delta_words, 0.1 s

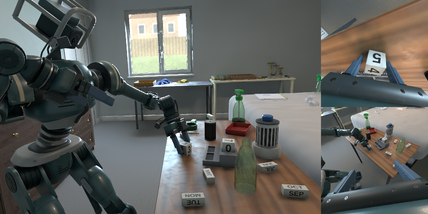R -172 92 559, 58 55 60, 75 -9 -65, 110. L 87 376 912, 33 91 -26, 61 0 79, 65. Base. Camera 401, -1 20 98, 100 5 0

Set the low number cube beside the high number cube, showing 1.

L tipaway 0
